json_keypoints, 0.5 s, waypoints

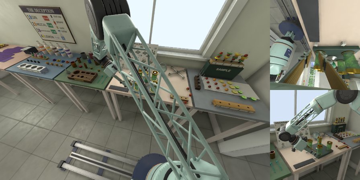R 607 423 72, -14 -76 -64, 98 -18 0, 34. Base. Camera 56 230 659, 64 16 -75, 25 -97 0
{"arm": {"points": [623.6, 514.0, 148.7, 580.3, 428.2, 71.9, 633.0, 418.3, 72.0]}, "base": [0.0, 0.0, 0.000]}

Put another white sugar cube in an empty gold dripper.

{"arm": {"points": [623.6, 514.1, 120.3, 580.9, 429.4, 42.0, 633.6, 419.7, 42.2]}, "base": [0.1, -0.2, 0.000]}
